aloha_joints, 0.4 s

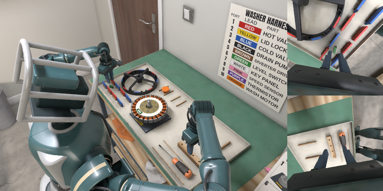R joints 128 53 -117 113 -67 86 -37, 406 -232 154, 0 2 -100, -100 -1 0, 46. L joints 114 87 -112 106 -88 93 -48, 373 461 68, -1 0 -100, -91 -40 1, 23. Torso joints 335. Base. Camera 19 -561 878, 36 65 -67, 83 -55 -7
[1.992, 1.520, -1.947, 1.848, -1.536, 1.614, -0.830, 0.21, 2.232, 0.927, -2.034, 1.966, -1.175, 1.496, -0.648, 0.42, 0.335, 0.000, 0.000, 0.000]

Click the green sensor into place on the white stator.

[1.974, 1.535, -1.953, 1.848, -1.549, 1.594, -0.915, 0.21, 2.234, 0.921, -2.032, 1.959, -1.174, 1.506, -0.649, 0.42, 0.335, 0.000, 0.000, 0.000]
